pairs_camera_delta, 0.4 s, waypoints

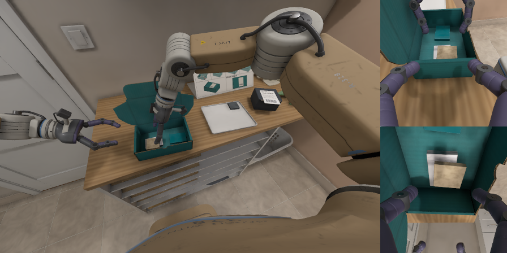R -137 21 505, -37 67 65, 24 74 -63, 71, tips 0 -42 146, 0 46 147. L -273 26 458, 88 11 46, 24 73 -64, 62, tips 0 40 146, 0 -39 147. Base. Camera 481, 0 -65 -76

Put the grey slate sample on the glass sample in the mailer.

R: position x=+106 y=-34 z=-23 rotation rx=-0.6 ry=+11.2 rz=+12.7 grip=-41 thumb thumb_x=+0 thumb_y=+11 thumb_z=-2 index index_x=+0 index_y=-18 index_z=-3 | L: position x=+1 y=+0 z=+0 rotation rx=+0.0 ry=-0.1 rz=+0.1 grip=-1 index index_x=+0 index_y=+0 index_z=+0
